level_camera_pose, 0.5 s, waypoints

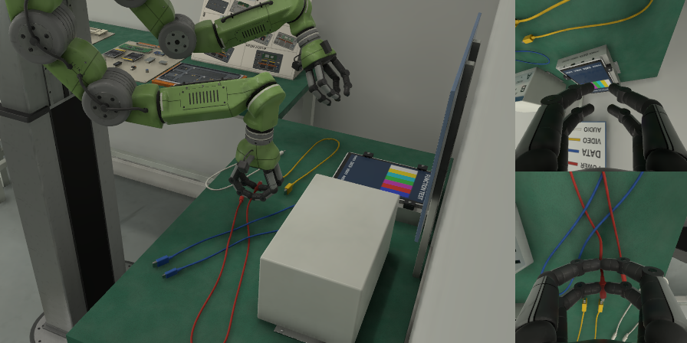R 17 712 1020, -3 100 2, -93 -3 37, 0, tips 18 -7 131, 18 6 131, -18 12 129, -18 -8 130. L 222 578 1284, 46 74 -48, 72 0 69, 20, tips 18 18 147, 18 -18 147, -18 -18 147, -18 18 147. Base. Camera 769, 2 54 84, 100 -3 0
R504678505497600502407497537000t500500500i500500500m500500500r500500500 L555644571546574452572500569020t500500500i500500500m500500500r500500500 B500500500

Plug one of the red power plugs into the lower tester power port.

R498673483500600503450498586000t500521482i500469471m500472477r500528476 L555644571547574452572500569020
